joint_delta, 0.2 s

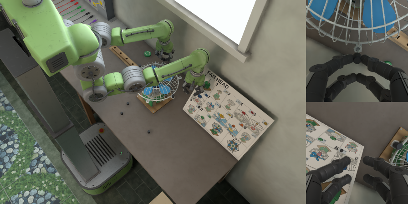R joints 25 -3 79 30 131 134 -16, 508 -395 218, 0 1 -100, -52 85 0, 20, tips 19 -18 146, 18 18 147, -18 19 147, -18 -18 147. L joints -38 28 43 30 30 -120 17, 566 -120 210, 17 11 -98, -50 86 1, 9, tips 18 13 146, 18 -13 146, -18 -6 143, -18 5 143. Torso joints 832. Base. Camera -165 -854 1350, 35 40 -84, 75 -66 0

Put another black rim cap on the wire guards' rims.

R501500499500501500499501t500501500i500500500m500499499r500500499 L500496499504498505496491t500488495i500518492m500511495r500489495 B500500500
